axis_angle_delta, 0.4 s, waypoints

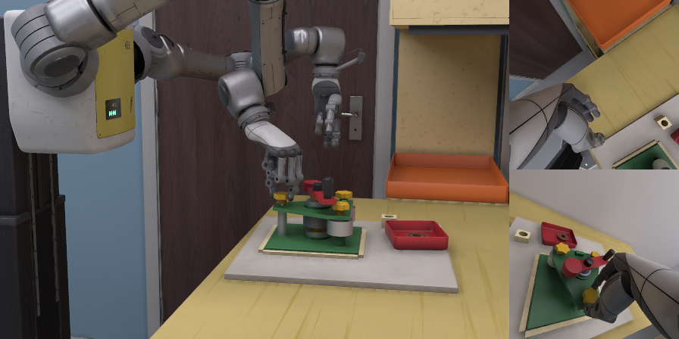R 479 -14 112, 2 -1 -100, 81 -58 2, 15, tips 15 27 134, 16 69 135, 7 47 75, -11 43 66. L 547 290 188, 0 -71 -71, 0 -71 71, 30, tips 15 -27 135, 26 -74 136, 7 -74 135, -11 -43 71. Base. Camera 676 -1395 411, -18 97 -18, 98 18 0

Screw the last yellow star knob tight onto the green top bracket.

right position: -0.1 -0.1 -0.1; rotation: -0.01 0.01 -1.00 53.3; gripper: 0.1; thumb: 0.1 1.3 -0.3; index: 0.1 -1.1 -0.3; middle: 0.0 0.0 -0.5; ring: 0.0 0.1 -0.5
left position: 0.0 0.0 0.0; thumb: 0.0 0.0 0.0; index: 0.0 0.0 0.0; middle: 0.0 0.0 0.0; ring: 0.0 -0.1 -0.1
base: 0.0 0.0 0.0
